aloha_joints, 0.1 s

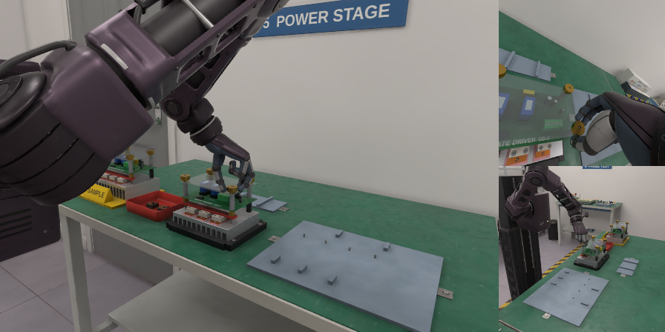R joints 132 18 -133 126 82 -73 137, 443 -87 123, 0 0 -100, 79 -61 0, 22, tips 11 22 104, 20 57 105, 5 57 105, -8 36 47, -19 35 43. Torso joints 565. Base. Camera -59 -476 324, 80 55 -24, 57 -82 2
[2.311, 0.308, -2.319, 2.192, 1.425, -1.267, 2.396, 0.27, 0.011, 0.022, 0.104, 0.020, 0.057, 0.105, 0.005, 0.057, 0.105, -0.008, 0.036, 0.047, -0.019, 0.035, 0.043, 0.565, 0.000, 0.000, 0.000]

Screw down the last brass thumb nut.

[2.311, 0.309, -2.320, 2.192, 1.425, -1.267, 2.396, 0.37, 0.012, 0.018, 0.104, 0.020, 0.061, 0.105, 0.005, 0.061, 0.105, -0.008, 0.035, 0.052, -0.018, 0.033, 0.047, 0.565, 0.000, 0.000, 0.000]
